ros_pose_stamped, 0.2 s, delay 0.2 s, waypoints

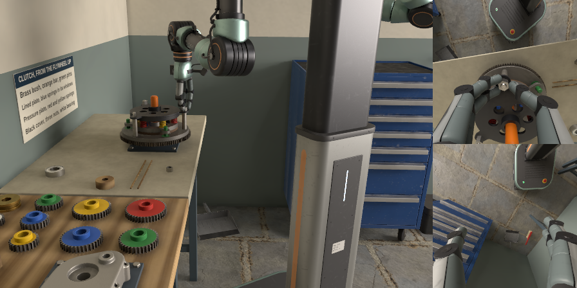R 301 -339 227, 0 0 -100, 0 100 0, 126, tips 0 -75 146, 12 74 147, -12 74 147. L 326 246 137, 2 -2 -100, -74 68 -2, 12, tips 0 15 146, 12 -13 147, -12 -15 147. Base. Camera -878 785 455, 83 -46 -32, -48 -88 1
right_pose: {position: {x: 0.3008, y: -0.3387, z: 0.2269}, orientation: {x: 0.000, y: 1.000, z: -0.001, w: 0.001}}
right_gripper: {position: 0.1261}
right_thumb: {thumb_x: 0.0000, thumb_y: -0.0749, thumb_z: 0.1456}
right_index: {index_x: 0.0115, index_y: 0.0737, index_z: 0.1467}
right_middle: {middle_x: -0.0115, middle_y: 0.0737, middle_z: 0.1467}
left_pose: {position: {x: 0.3261, y: 0.2461, z: 0.1375}, orientation: {x: -0.403, y: 0.915, z: -0.011, w: 0.005}}
left_gripper: {position: 0.0117}
left_thumb: {thumb_x: 0.0000, thumb_y: 0.0148, thumb_z: 0.1456}
left_index: {index_x: 0.0115, index_y: -0.0131, index_z: 0.1466}
left_middle: {middle_x: -0.0115, middle_y: -0.0148, middle_z: 0.1468}
base: {forward: 0.0000, left: 0.0000, turn_left: 0.000}

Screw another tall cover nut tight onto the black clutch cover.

right_pose: {position: {x: 0.3007, y: -0.3383, z: 0.2273}, orientation: {x: 0.000, y: 1.000, z: 0.000, w: -0.001}}
right_index: {index_x: 0.0115, index_y: 0.0736, index_z: 0.1468}
right_middle: {middle_x: -0.0115, middle_y: 0.0736, middle_z: 0.1468}
left_pose: {position: {x: 0.3261, y: 0.2466, z: 0.1377}, orientation: {x: -0.209, y: 0.978, z: -0.013, w: 0.004}}
left_gripper: {position: 0.0000}
left_thumb: {thumb_x: 0.0000, thumb_y: -0.0197, thumb_z: 0.1227}
left_index: {index_x: 0.0115, index_y: 0.0141, index_z: 0.1318}
left_middle: {middle_x: -0.0115, middle_y: 0.0137, middle_z: 0.1315}
base: {forward: 0.0001, left: 0.0001, turn_left: 0.000}
